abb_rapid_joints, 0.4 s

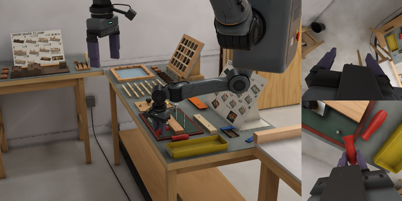R joints 16 3 -25 71 -2 -84 125, 500 -140 63, 7 -14 -99, -99 14 -9, 30. L joints 0 135 4 111 -74 43 119, 371 466 593, 0 0 -100, 0 -100 0, 94. Torso joints 742. Base. Camera -260 1364 883, 44 -82 -36, -89 -46 -2
T_ROB_R: MoveAbsJ [15.5,2.7,-25.2,71.4,-2.1,-84.1,124.5], vmax, fine, tool0;
T_ROB_R: g_MoveTo 30.0;
T_ROB_L: MoveAbsJ [0.2,134.9,4.1,111.0,-73.9,42.7,118.9], vmax, fine, tool0;
T_ROB_L: g_MoveTo 94.0;
Set_torso [741.8];
Set_base [0.0,0.0,0.0];

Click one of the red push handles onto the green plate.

T_ROB_R: MoveAbsJ [14.0,3.3,-20.5,73.7,-13.3,-82.6,114.1], vmax, fine, tool0;
T_ROB_R: g_MoveTo 0.0;
T_ROB_L: MoveAbsJ [0.2,135.0,4.1,110.9,-74.0,42.8,118.9], vmax, fine, tool0;
Set_base [0.1,-0.1,0.0];
